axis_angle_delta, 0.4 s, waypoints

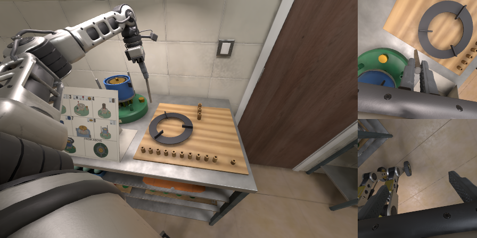R 250 -379 214, 0 0 -100, 0 -100 0, 110. L 491 476 269, 12 -13 -98, -72 -69 0, 11. Base. Head 33 41. Camera 111 46 479, 63 41 -66, 54 -84 0

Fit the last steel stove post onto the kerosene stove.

right position: 0.0 0.0 0.0
left position: -5.5 9.4 -0.7; rotation: 0.00 0.00 -1.00 19.4; gripper: 0.6
base: 0.0 0.0 0.0
